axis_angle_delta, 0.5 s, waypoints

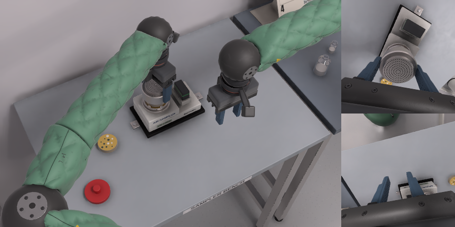R 601 81 192, 0 0 -100, 0 100 0, 40. L 801 179 134, 0 0 -100, -97 -23 0, 77. Camera 116 528 1135, 49 -28 -83, -49 -87 1

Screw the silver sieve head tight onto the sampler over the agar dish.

right position: 0.0 -0.1 0.0
left position: 0.1 0.1 -1.9; rotation: 0.21 -0.17 -0.96 0.1; gripper: 6.7
